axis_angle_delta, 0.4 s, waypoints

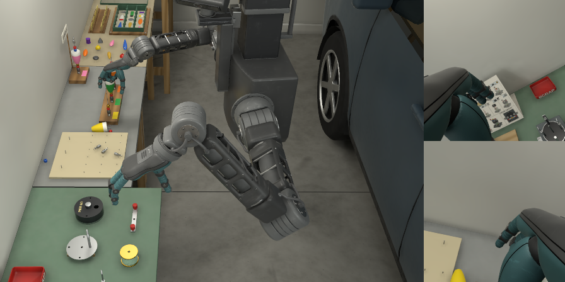R 481 -397 200, 20 20 -96, 92 -39 11, 52, tips 15 1 125, 15 93 125, 7 44 74, -10 40 66. L 382 529 551, 0 0 -100, -100 0 0, 96, tips 15 12 123, 21 -106 124, 4 -106 125, -13 -107 122. Base. Camera 375 1339 1389, -14 -75 -65, -99 15 4

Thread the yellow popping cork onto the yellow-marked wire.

right position: 6.0 0.4 -9.9; rotation: -0.46 0.30 0.84 28.2; gripper: 5.2; thumb: 0.0 0.0 0.0; index: 0.0 0.0 0.1; middle: 0.0 0.0 -0.1; ring: 0.0 0.0 0.0
left position: 0.0 0.0 0.0; rotation: -0.46 -0.87 -0.18 0.1
